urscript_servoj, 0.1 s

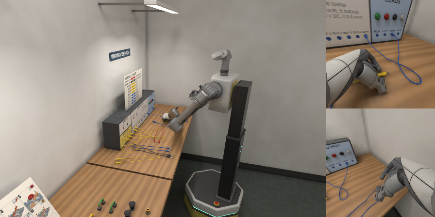R joints -20 59 -5 136 22 -52 93, 482 -397 184, 35 49 -80, 82 -58 0, 12, tips 16 31 123, 18 71 124, 7 47 80, -11 43 71. L joints 34 19 -72 88 -7 -50 116, 604 -92 6, 11 -59 -80, -98 -18 0, 12, tips 16 -31 122, 18 -71 124, 7 -47 80, -11 -43 71. Torso joints 804. Base. Camera -338 1660 932, 46 -81 -37, -86 -50 2
servoj([-0.3424, 1.0360, -0.0809, 2.3746, 0.3850, -0.9133, 1.6147]) # right
rq_move(226) # right
set_thumb([0.016, 0.031, 0.123]) # right
set_index([0.018, 0.071, 0.124]) # right
set_middle([0.007, 0.047, 0.080]) # right
set_ring([-0.011, 0.043, 0.071]) # right
servoj([0.5995, 0.3399, -1.2490, 1.5385, -0.1141, -0.8646, 2.0288]) # left
rq_move(226) # left
set_thumb([0.016, -0.031, 0.122]) # left
set_index([0.018, -0.071, 0.124]) # left
set_middle([0.007, -0.047, 0.080]) # left
set_ring([-0.011, -0.043, 0.071]) # left
set_torso([0.804])
set_base([0.000, 0.000, 0.0000])

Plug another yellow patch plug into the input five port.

servoj([-0.3416, 1.0362, -0.0815, 2.3731, 0.3858, -0.9126, 1.6144]) # right
rq_move(225) # right
set_thumb([0.016, 0.030, 0.123]) # right
set_index([0.018, 0.070, 0.123]) # right
servoj([0.5953, 0.3355, -1.2476, 1.5276, -0.1207, -0.8577, 2.0305]) # left
set_thumb([0.017, -0.031, 0.122]) # left
set_index([0.018, -0.070, 0.124]) # left
set_base([0.000, 0.000, 0.0002])
